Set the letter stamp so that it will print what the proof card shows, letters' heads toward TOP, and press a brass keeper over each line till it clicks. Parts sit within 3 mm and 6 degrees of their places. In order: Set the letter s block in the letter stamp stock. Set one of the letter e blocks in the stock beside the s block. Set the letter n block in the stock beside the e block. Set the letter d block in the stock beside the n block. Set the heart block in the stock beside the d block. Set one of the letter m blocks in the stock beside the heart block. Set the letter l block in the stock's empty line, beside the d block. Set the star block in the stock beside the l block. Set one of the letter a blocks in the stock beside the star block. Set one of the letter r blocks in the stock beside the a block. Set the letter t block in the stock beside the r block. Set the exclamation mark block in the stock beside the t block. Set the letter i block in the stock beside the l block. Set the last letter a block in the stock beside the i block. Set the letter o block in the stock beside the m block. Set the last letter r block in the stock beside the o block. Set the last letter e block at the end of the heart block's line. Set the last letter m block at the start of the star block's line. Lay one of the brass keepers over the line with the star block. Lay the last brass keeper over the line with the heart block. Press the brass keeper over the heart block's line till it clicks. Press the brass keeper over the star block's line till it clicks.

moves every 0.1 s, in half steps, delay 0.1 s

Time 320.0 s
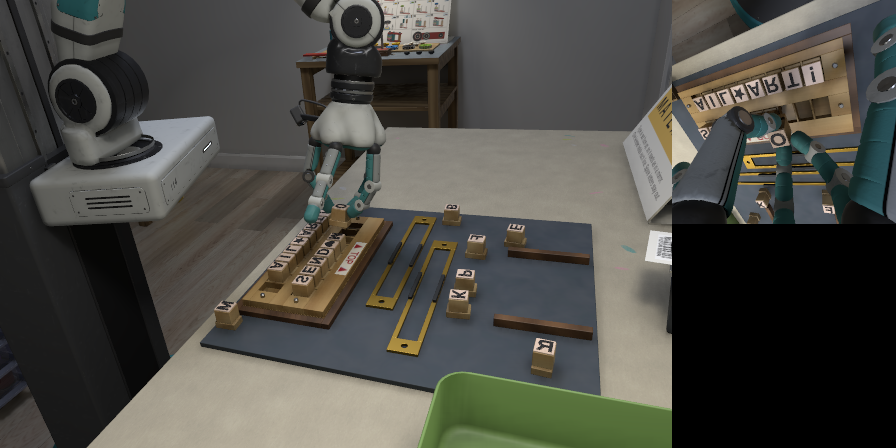C527 R496582432483597484598516493020t500481647i608464632m509513646r489515647l390464632e431456460

R498512501
R498526501501498502500
R497528500
R499520498
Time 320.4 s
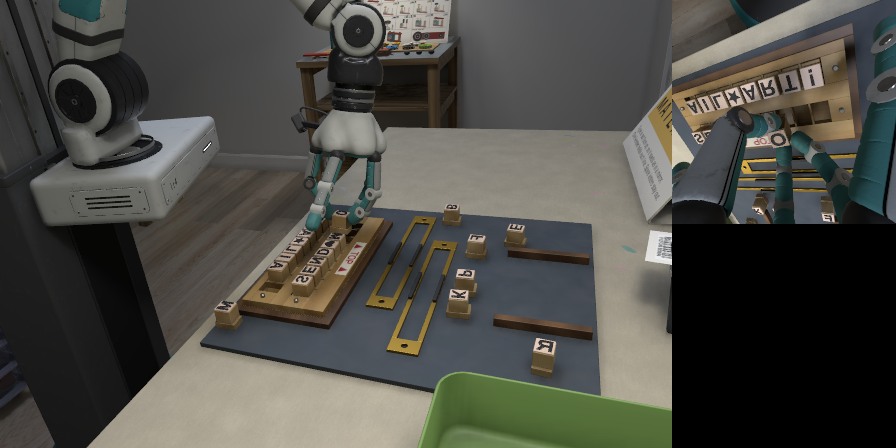C527 R496586432482597484598517494020t500481647i608464632m509513646r489515647l390464632e433456460

R497512500
R497508500
R501504502
R504502502500500497500
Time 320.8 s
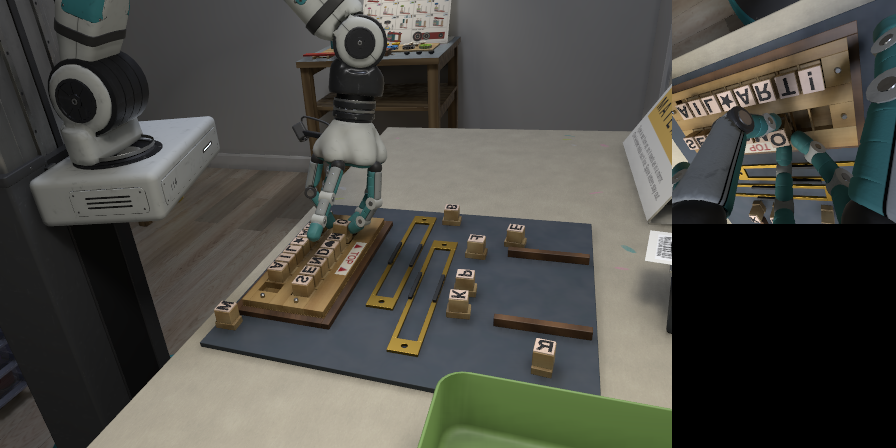C527 R496589432482597484598517494020t500481647i608464632m509513646r489515647l390464632e436457459

R500502500506500491500
R494504495509500486500
R490506493514500482500i500500501r500498500
R490508493515500479500r500499500
